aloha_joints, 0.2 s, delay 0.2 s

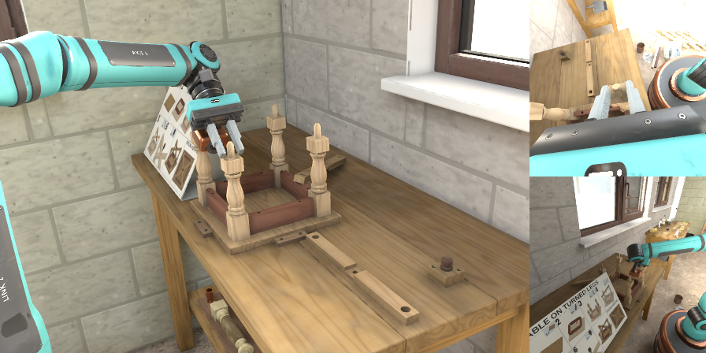R joints -44 -4 106 -41 106 -59, 492 215 221, 14 -74 -66, -98 -19 0, 29. Base. Camera 333 -767 570, 21 90 -39, 97 -25 -7
[-0.760, -0.071, 1.844, -0.717, 1.842, -1.025, 0.26, 0.000, 0.000, 0.000]

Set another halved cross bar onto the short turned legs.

[-0.671, -0.093, 1.708, -0.634, 1.841, -1.164, 0.43, 0.000, 0.000, 0.000]
